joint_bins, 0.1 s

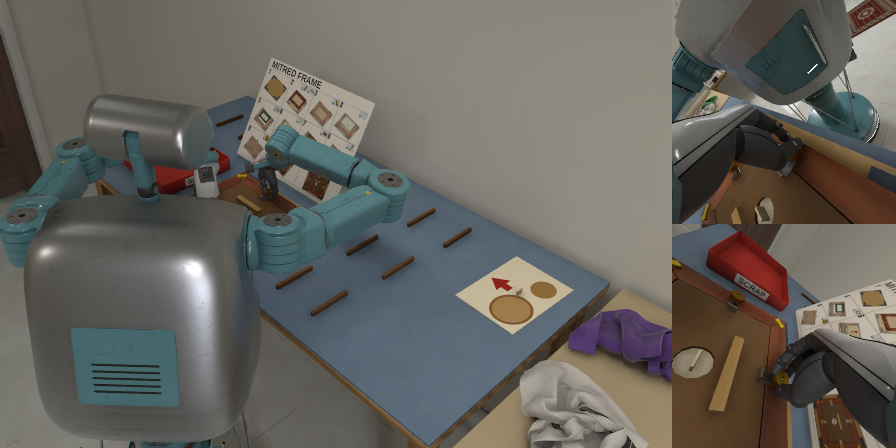R joints 99 50 -75 116 62 -73 47, 581 -163 48, 1 1 -100, 94 35 1, 11, tips 5 34 122, 25 55 123, 3 65 126. L joints 107 7 -84 78 125 -94 -86, 445 -28 48, -1 -1 -100, 94 34 -1, 0, tips 36 -50 117, 24 -64 127, 5 -48 121. Torso joints 127. Base. Camera -851 -381 973, 81 3 -58, 3 -100 0

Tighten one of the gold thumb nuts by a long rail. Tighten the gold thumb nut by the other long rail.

128 128 128 128 128 128 128 0 121 114 136 130 133 130 127 137 134 128 128 128 128 128 128 128 0 127 131 131 128 125 129 128 126 129 128 128 128 128
